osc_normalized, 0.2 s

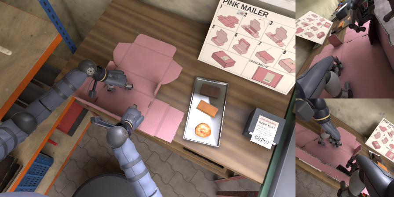R 475 17 49, 1 14 -99, 100 0 1, 28, tips 16 17 107, 17 75 108, 6 44 70, -10 41 64, -21 38 58. L 596 138 -2, 0 2 -100, -49 87 2, 27, tips 18 -17 106, 16 -75 106, 6 -43 75, -10 -40 66, -21 -39 60. Base. Camera 289 -228 981, 31 22 -93, 46 -89 -6

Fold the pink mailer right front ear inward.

[0.001, 0.002, 0.108, 0.000, 0.000, 0.000, 0.43, 0.000, 0.000, 0.000, 0.000, 0.000, 0.000, 0.001, 0.005, 0.014, 0.000, -0.002, 0.010, 0.000, 0.000, 0.000, 0.000, 0.000, 0.000, 0.000, 0.000, 0.000, 0.28, 0.000, 0.000, 0.000, 0.000, 0.000, 0.000, 0.000, 0.000, 0.000, 0.000, 0.000, 0.000, 0.000, 0.000, 0.000, 0.000, 0.000, 0.000]
